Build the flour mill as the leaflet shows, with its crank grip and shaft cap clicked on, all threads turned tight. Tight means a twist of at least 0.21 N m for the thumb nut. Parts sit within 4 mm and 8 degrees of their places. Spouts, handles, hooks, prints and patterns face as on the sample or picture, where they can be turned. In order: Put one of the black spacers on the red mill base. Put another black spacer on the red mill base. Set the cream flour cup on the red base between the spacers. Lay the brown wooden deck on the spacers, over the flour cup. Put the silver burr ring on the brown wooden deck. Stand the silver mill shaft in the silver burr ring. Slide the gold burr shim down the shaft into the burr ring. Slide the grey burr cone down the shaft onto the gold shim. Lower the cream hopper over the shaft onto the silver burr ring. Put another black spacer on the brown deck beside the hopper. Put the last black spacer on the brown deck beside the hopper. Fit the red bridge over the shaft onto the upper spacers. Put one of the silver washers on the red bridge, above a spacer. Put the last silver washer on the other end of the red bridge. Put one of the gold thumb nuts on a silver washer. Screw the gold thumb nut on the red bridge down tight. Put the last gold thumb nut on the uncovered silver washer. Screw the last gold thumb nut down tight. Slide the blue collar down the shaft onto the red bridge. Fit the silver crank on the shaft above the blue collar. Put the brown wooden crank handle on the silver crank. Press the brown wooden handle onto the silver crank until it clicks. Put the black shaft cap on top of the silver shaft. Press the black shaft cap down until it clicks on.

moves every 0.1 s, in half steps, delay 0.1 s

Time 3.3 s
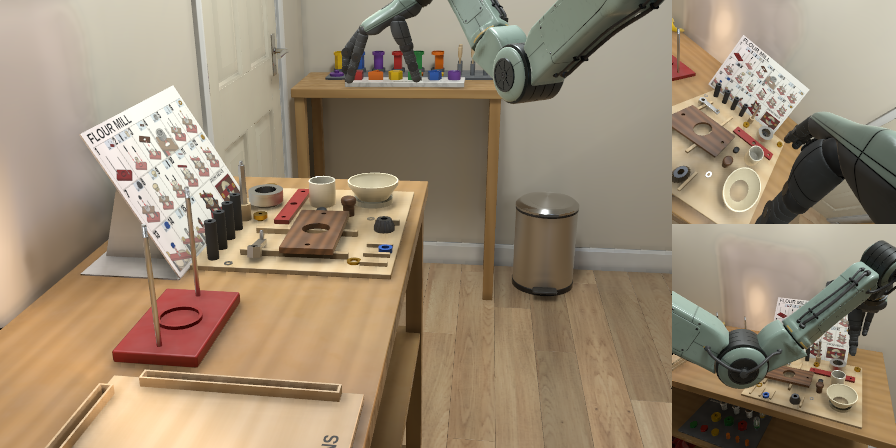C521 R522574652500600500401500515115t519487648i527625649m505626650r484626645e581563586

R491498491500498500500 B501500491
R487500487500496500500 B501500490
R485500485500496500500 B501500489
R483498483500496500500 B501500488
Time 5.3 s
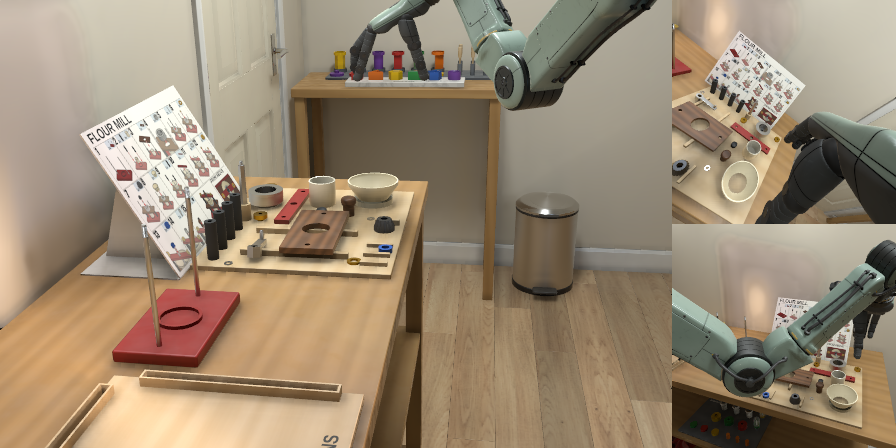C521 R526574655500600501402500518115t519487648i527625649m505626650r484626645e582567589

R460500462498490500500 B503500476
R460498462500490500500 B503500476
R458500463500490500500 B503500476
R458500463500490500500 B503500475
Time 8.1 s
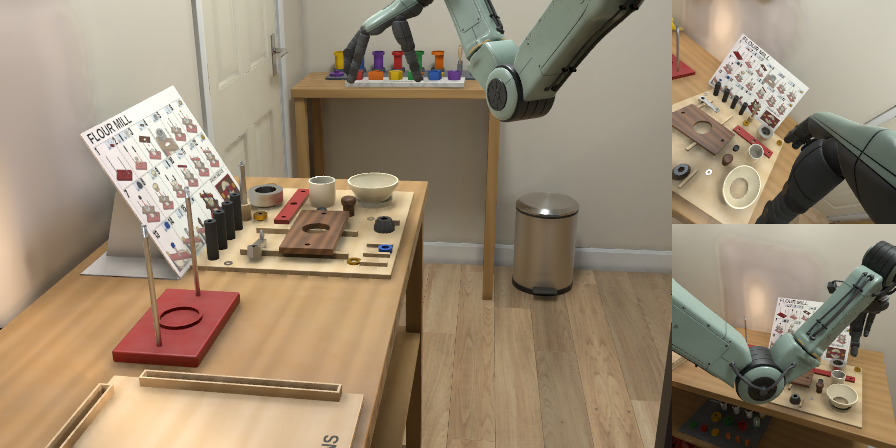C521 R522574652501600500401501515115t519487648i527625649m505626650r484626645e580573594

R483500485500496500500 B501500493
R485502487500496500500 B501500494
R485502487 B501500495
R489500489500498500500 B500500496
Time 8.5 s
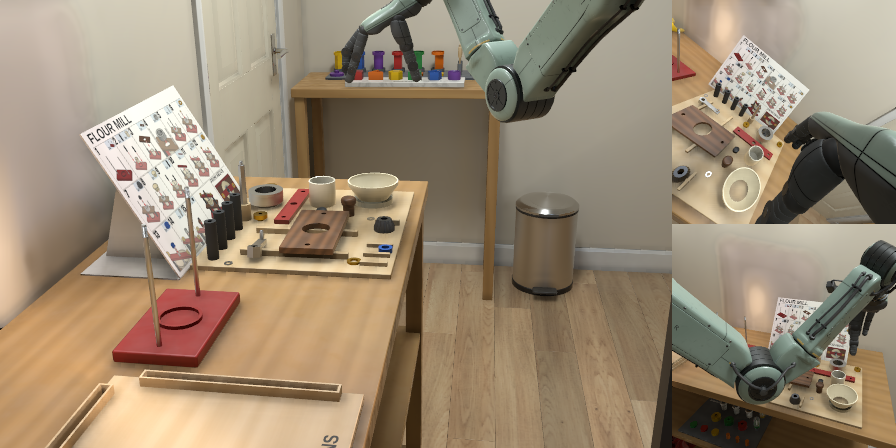C521 R521574652500600500401500515115t519487648i527625649m505626650r484626645e579573594

R492498493500498500500 B500500497
R494498494500498500500
R494500494500498500500
R494502496
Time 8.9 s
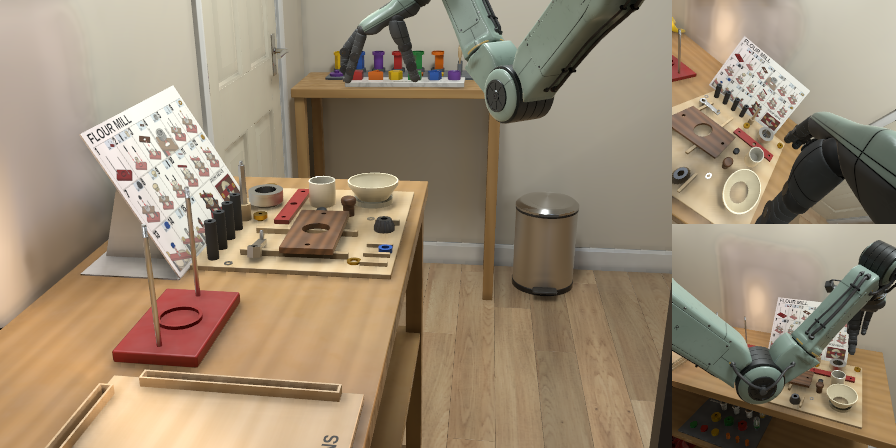C521 R521574651500600500401500514115t519487648i527625649m505626650r484626645e579573594

hold
hold
hold
hold
Ri501500500r500490501
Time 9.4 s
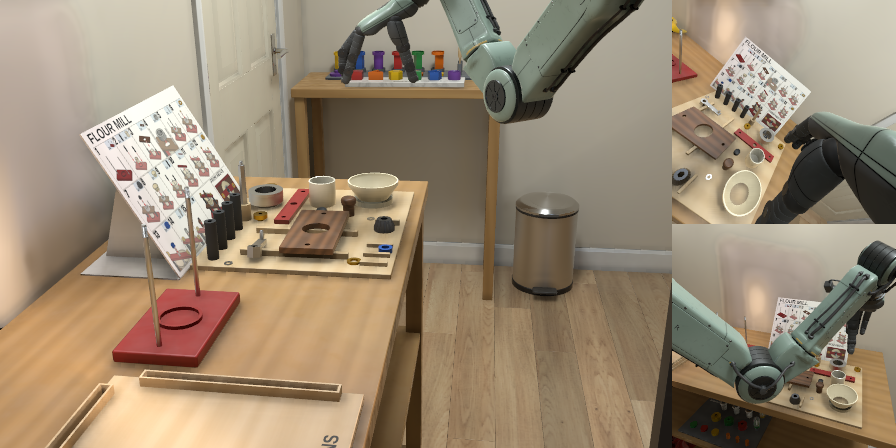C521 R520574650500600500401500514115t519487648i527625649m505626650r484626645e579574593

Ri502500500m502500500r500456495
Ri503500500r502427464
Rm502500500r503440441
Rr503472448
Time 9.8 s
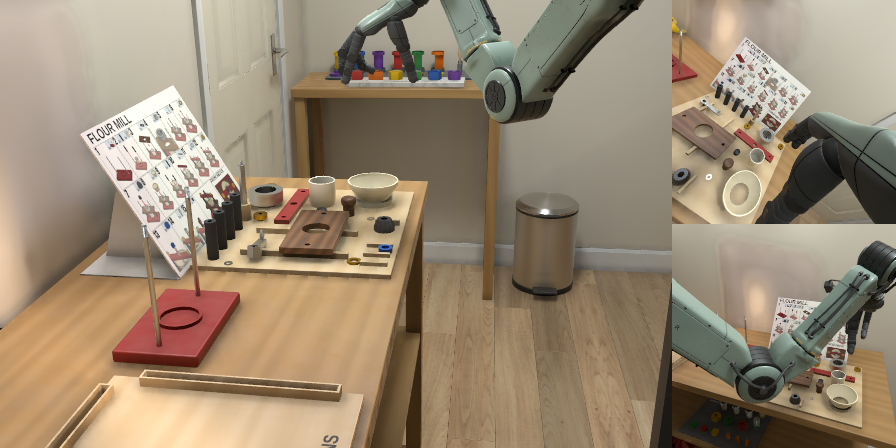C521 R520574650500600500401500514115t519487648i530625649m507626650r485561623e579574593

Rm501500500r501496472
Rr500500490
Rr500500495
R494500496t500503501i500494501m500497500
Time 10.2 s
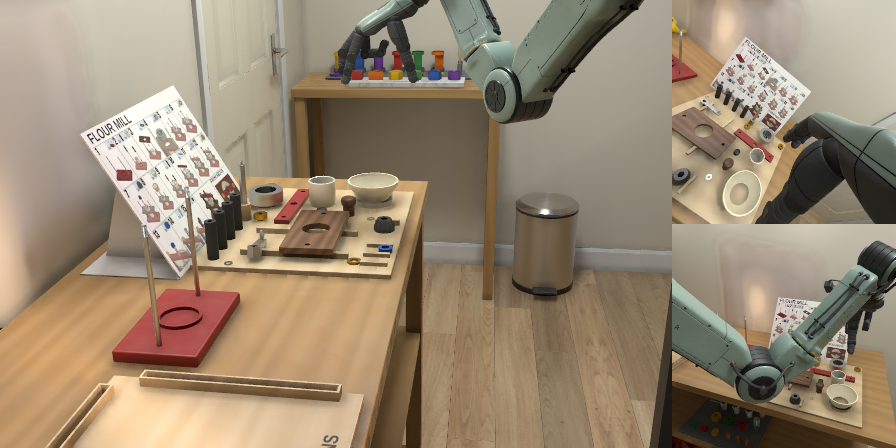C521 R520574650500600500401500514115t519487647i530625649m508626650r486548582e579574593

R483502489498500500500t500507501i500491501m500493500
R466512474494500500500t500510501i500489500m500490500
R445526459492498500500t500510500i500490500m500489500
R429536450490498501500t500510500i500490500m500490500
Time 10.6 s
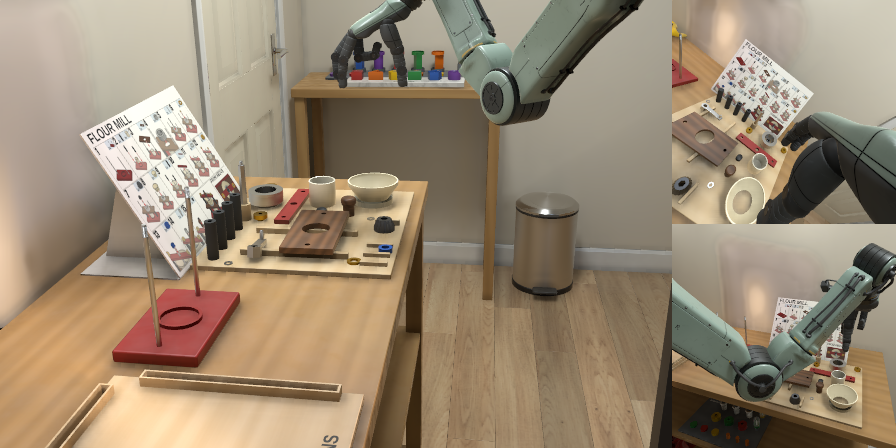C521 R514576646500600497401500513100t520496649i530613650m508617650r487548580e577574592

R423540447490500503500t500510500i500490500m500490500
R424540445490500503500t500510500i500490500m500490500
R424540445490498503500t500511500i500490500m500489500
R422542445490498503500t500511500i500489500m500489500
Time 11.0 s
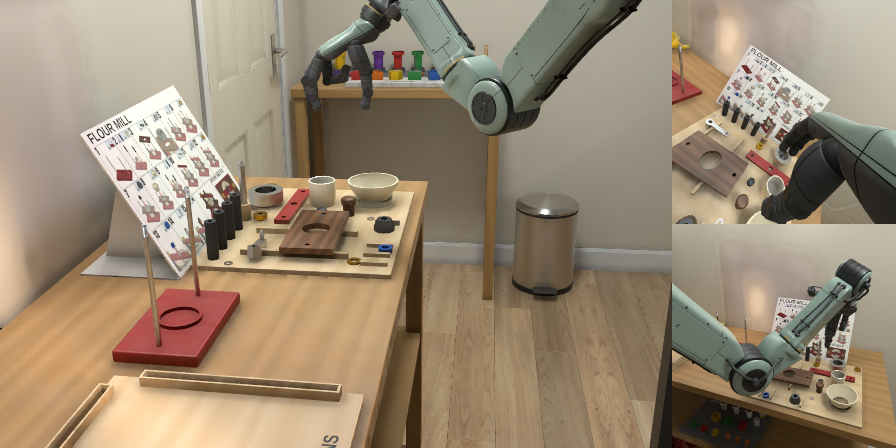C521 R497585634499599489401500512074t520509649i530600650m508604650r487548580e571576585

R422542445490500503500t500510500i500489500m500489500
R422540445488500503500t500510500i500489500m500489500
R423540447488498503500t500509500i500495500m500489500
R423540447490498503500t500509500i500495500m500495500
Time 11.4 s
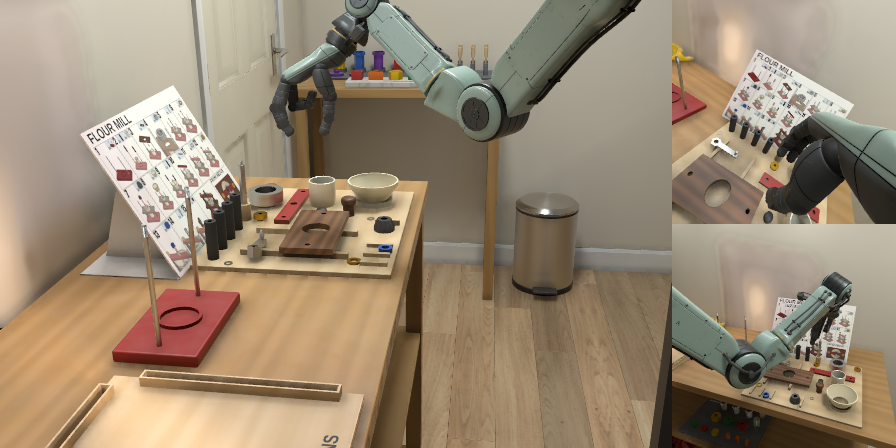C521 R480594622499598480401501511047t520522649i530586650m508589650r487548580e565577579

R423540447490500503500t500504500i500496500m500495500
R422540445490500503500t500503500
R422540445490500503500m500498500
R423540447490500505500t501511498i500494499m500495499r500501498
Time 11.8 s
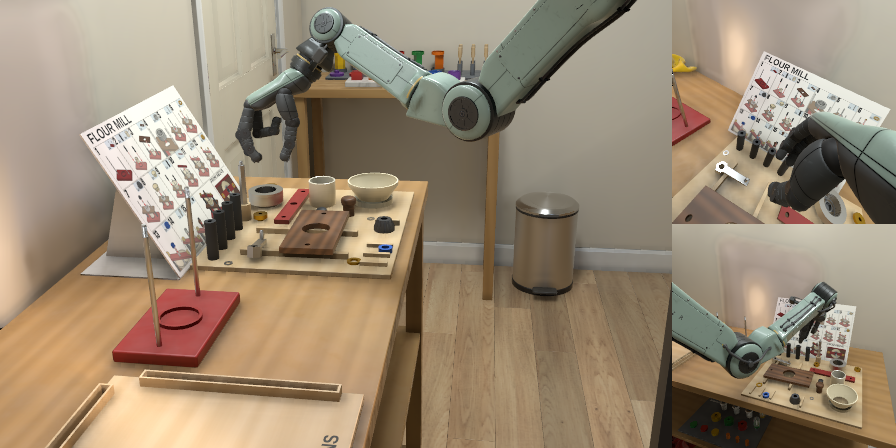C521 R463604609499596473401501510036t520528649i530582650m508583650r487548580e558576575

R423540447490500505500t500503500i501500500m500499500r500501500
R429542448490500503500r500500501
R435544454490500503500i500503500
R452540467
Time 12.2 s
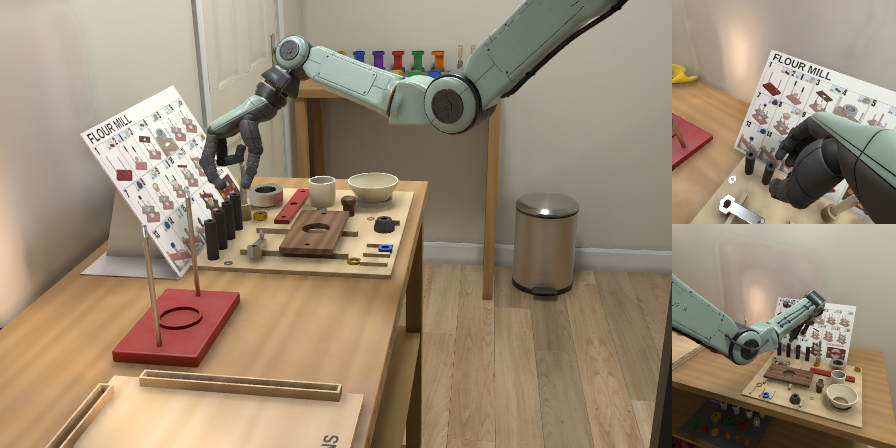C521 R446613597498594465400501509030t520532649i531581650m508581650r487549580e550571572

R475536486498500504500t500499500
R492526496
hold
hold
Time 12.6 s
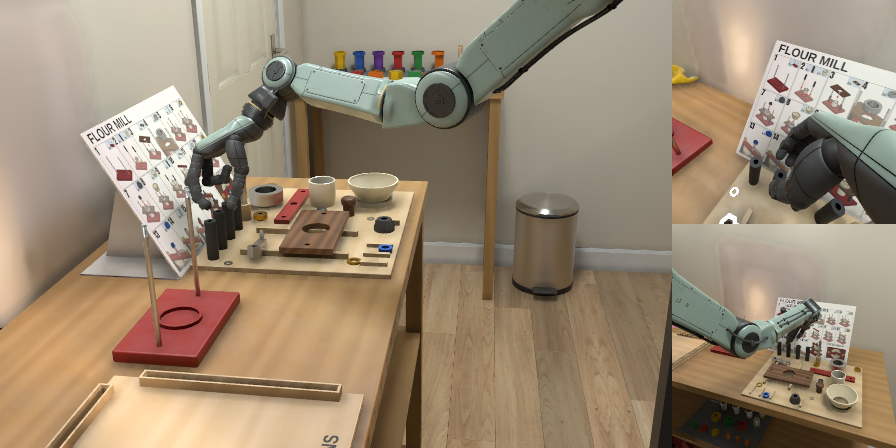C521 R441620593497593463400500509032t520531649i531582650m508581650r487548580e546569571

hold
hold
hold
hold
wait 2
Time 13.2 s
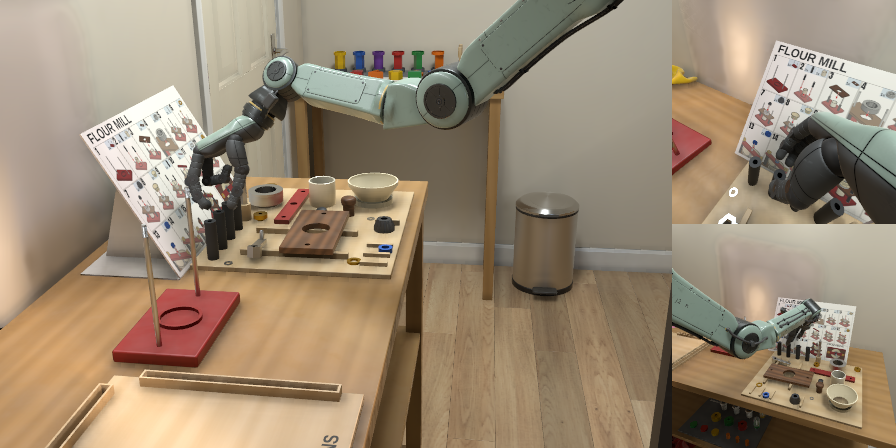C521 R441620594496593463400500509032t520531649i531582650m508581650r487548580e546569571

R502508500
R502518500
R500524502498500498500
R500526502
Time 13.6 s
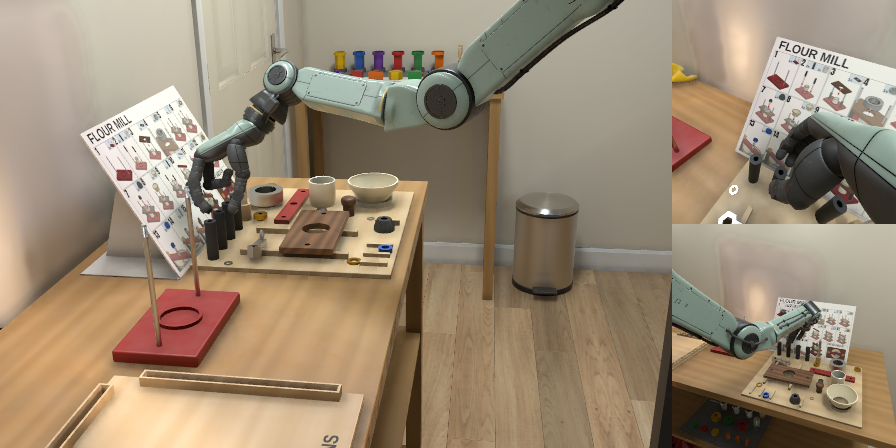C521 R441622593497593463400500509032t520531649i531582650m508581650r487548580e547569571

R500524502
R500518500
R500508500
hold
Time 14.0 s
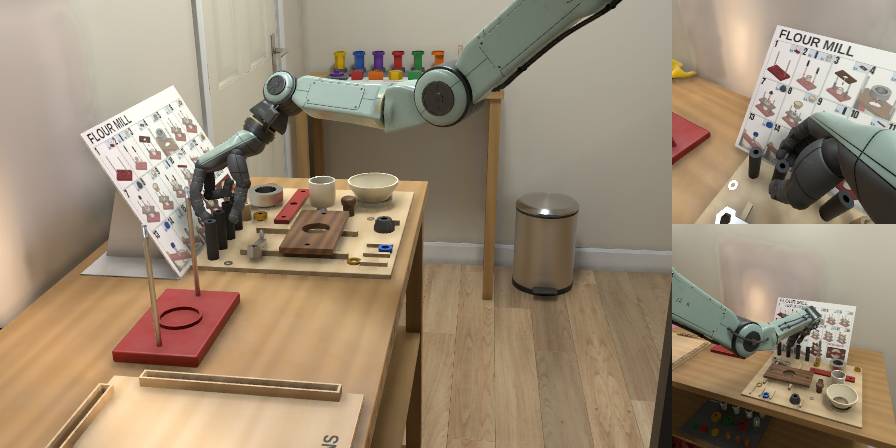C521 R441627594497593462400501509032t520531649i531582650m508581650r487548580e546568572

hold
hold
Rt500504500i500497500m500496500
Rt500505500i500496500m500495500
Rt500505500i500496500m500495500
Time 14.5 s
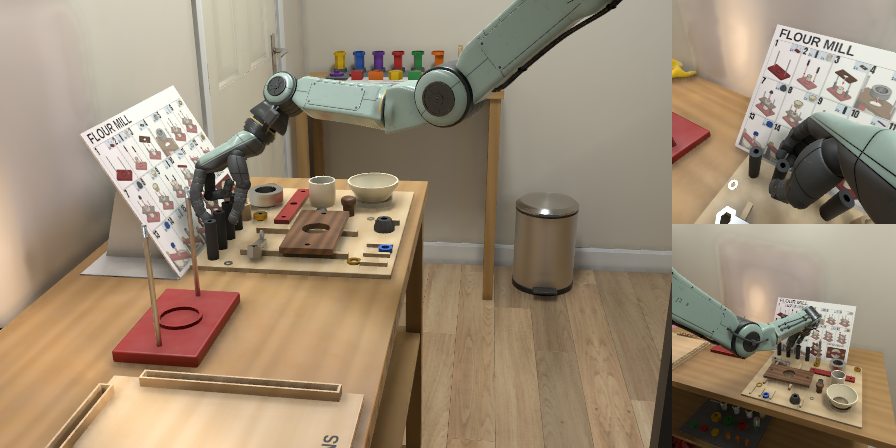C521 R441627594497593462400501509028t520533649i531580650m508579650r487548580e546568572

Rt500505500i500496500m500495500
Rt500504500i500496500m500495500
Rt500504500i500496500m500495500
Rt500505500i500496500m500495500
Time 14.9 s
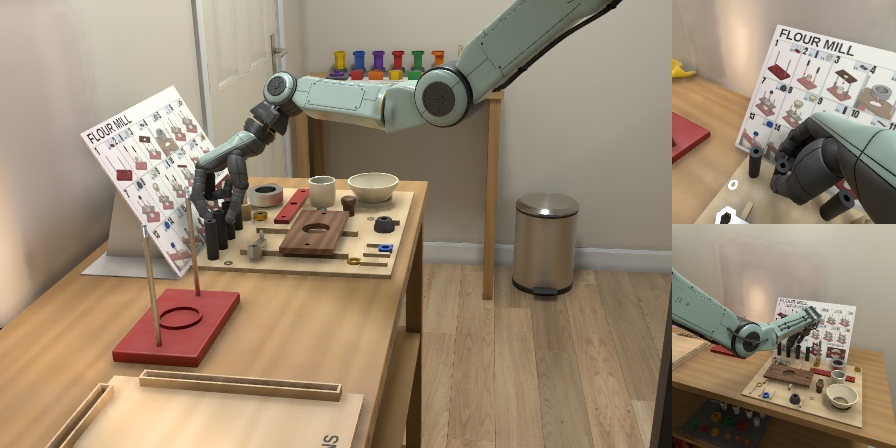C521 R441627594497593462400501509017t520538649i531575650m508573650r487548580e546568572

Rt499500500i500495500m500500499
Rt500504499i500499500m500498499r500500499
Rt501512496i499496498m500494497r500500497
Rt501516495i499495498m500493497r500500496
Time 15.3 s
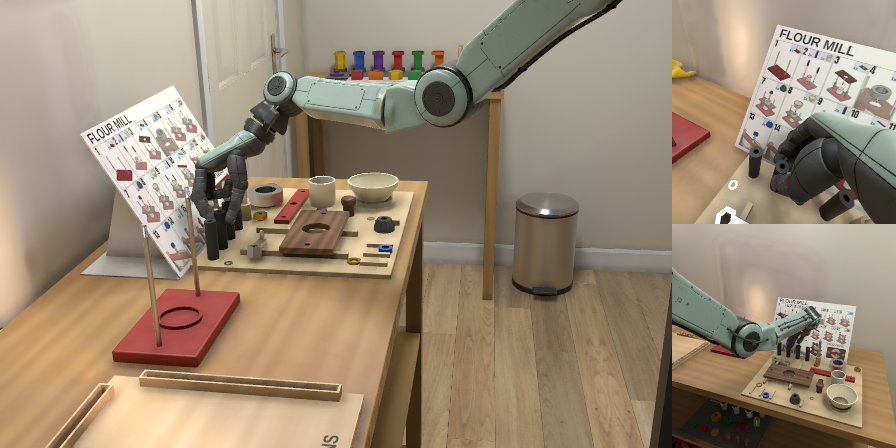C521 R441627594497593462400501509015t520538649i531573650m508572650r487548580e546568572

Rr500500496
Ri499494498m500492497r500500496
Rt501513496r500500497
Rr500500497
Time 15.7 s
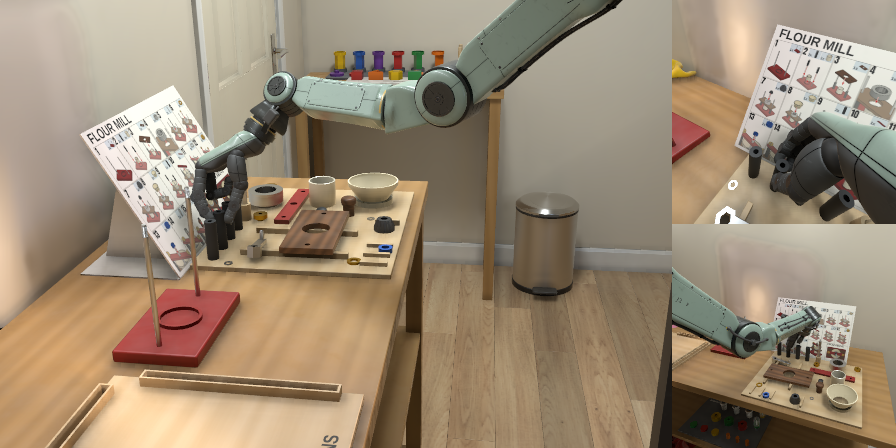C521 R441627594497593462400500509013t520540648i531573650m508572650r487549574e546568572

Rr500501497
hold
R500490498r500501497
R500476498
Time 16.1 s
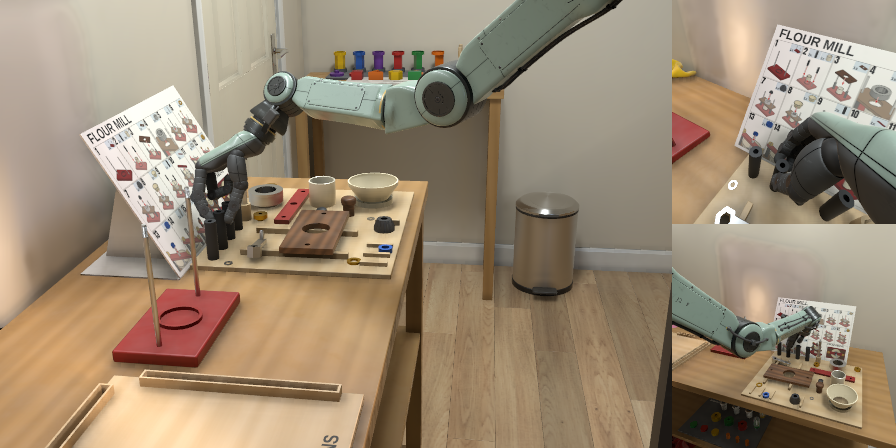C521 R441627594497593462400500509013t520540648i531573650m509572650r487550571e546568571

R500452498r500501497
R500422498
R500404494t501515496i499493498m499491497r500502499
R499398484500500500500t502517495i499492498m499490496
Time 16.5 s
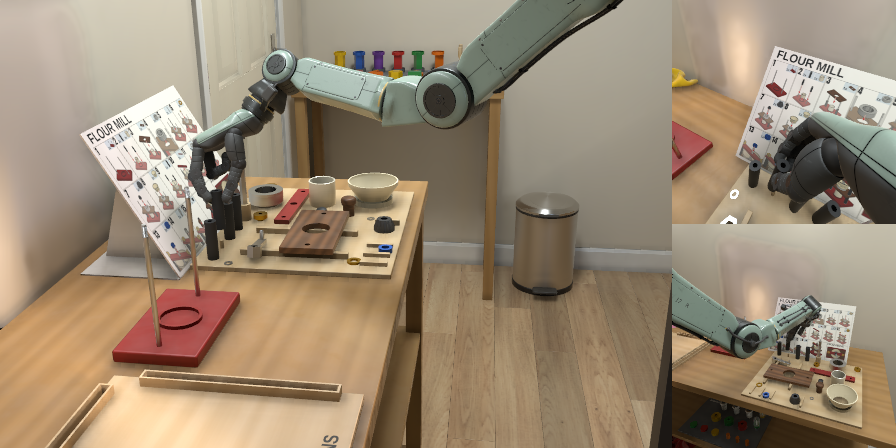C521 R441614593497593463400500509013t520540648i531573650m509572650r487551568e546569571

R496400472t502519494i498491497
R496404460m499490495
R495412446t501518494
R494420434
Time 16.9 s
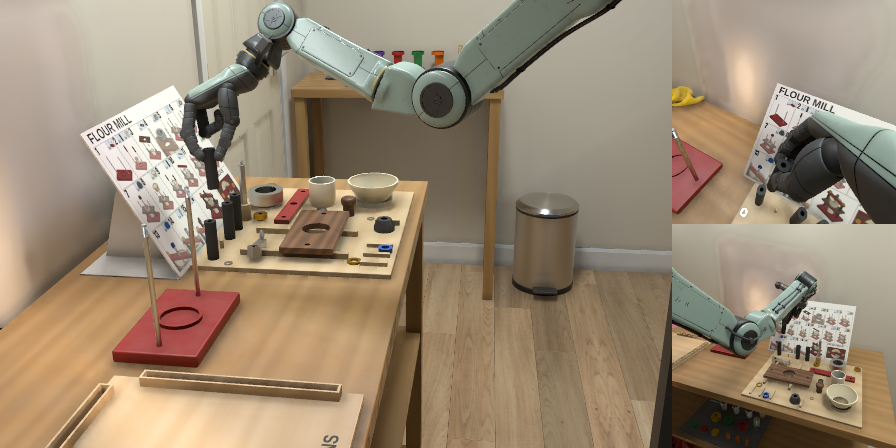C521 R440592586496593463400500510012t521541649i530573650m508571650r487552568e545568569

R491432422
R491444414
R490456406
R492466400
